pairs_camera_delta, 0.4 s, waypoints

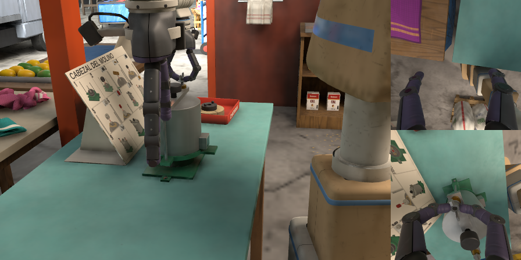R -38 -140 1238, 3 93 36, 82 18 -54, 14, tips 0 -17 130, 0 14 131. L -45 0 545, 3 93 36, 3 -36 93, 126, tips 0 75 146, 0 -74 147. Base. Camera 522, -3 -93 -36

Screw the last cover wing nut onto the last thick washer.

R: position x=+0 y=+6 z=+2 rotation rx=-0.2 ry=-0.2 rz=-0.1 grip=-14 thumb thumb_x=+0 thumb_y=+1 thumb_z=-1 index index_x=+0 index_y=-1 index_z=+0 | L: position x=+0 y=+0 z=+0 | base forward=+0 left=+0 turn_left=+0.0
